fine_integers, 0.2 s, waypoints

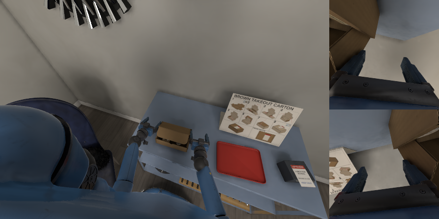R 548 -50 921, 93 17 -32, -16 99 7, 91. L 539 270 925, 94 -10 -32, 9 99 -6, 91. Base. Head 20 52. Camera 97 25 1701, 58 21 -79, 34 -94 0
54822,-5022,92145,-1057,18981,1716,9051,53932,27046,92465,448,18988,-1185,9077,0,0,0,3519,9084

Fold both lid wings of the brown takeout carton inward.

54123,-4654,89738,-1104,19099,1565,9289,53198,26682,89867,637,19202,-1133,9400,8,-1,-2,3635,9085
